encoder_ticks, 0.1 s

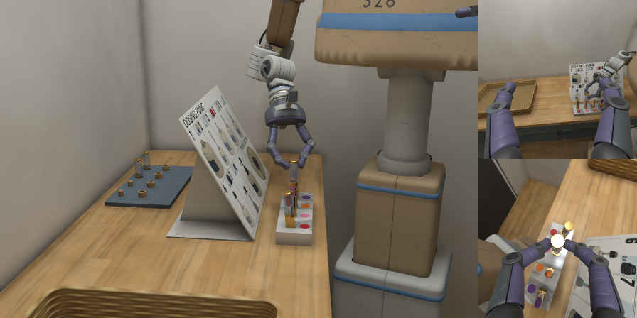R joints -40 22 1 138 -40 -44 116, 227 -197 1013, 53 39 -76, 59 -81 0, 15, tips 0 -16 146, 0 15 146. L joints 9 62 -3 141 -38 14 163, 310 132 1329, 29 -95 -15, -96 -29 -3, 126, tips 0 75 146, 0 -74 147. Torso joints 719. Base. Camera 1201 169 1354, -85 -43 -30, -45 89 -1
1587,2304,2057,3615,1593,1542,3364,15,0,-16,146,0,15,146,2152,2749,2013,3650,1611,2206,3904,126,0,75,146,0,-74,147,719,0,0,2048

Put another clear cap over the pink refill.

1588,2308,2059,3614,1591,1545,3368,0,0,-1,140,0,-6,137,2152,2749,2013,3650,1611,2206,3904,126,0,75,146,0,-74,147,719,0,0,2048
